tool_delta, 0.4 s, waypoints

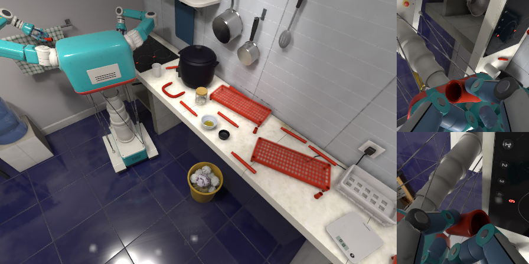R -608 852 1676, -4 80 -59, 100 -1 -8, 19, tips 0 -13 123, -17 0 79, 0 19 128, -33 0 123. L -1044 730 1395, 69 69 19, -10 -17 98, 17, tips 0 12 123, -17 0 79, 0 -18 127, -33 0 123. Base. Camera 1021, 5 78 63, 100 -6 0

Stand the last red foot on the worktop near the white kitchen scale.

R499503500500500500485t500503499i500500500m500496498r500500500 L498500501500500500486t500497498m500505498 B409514410
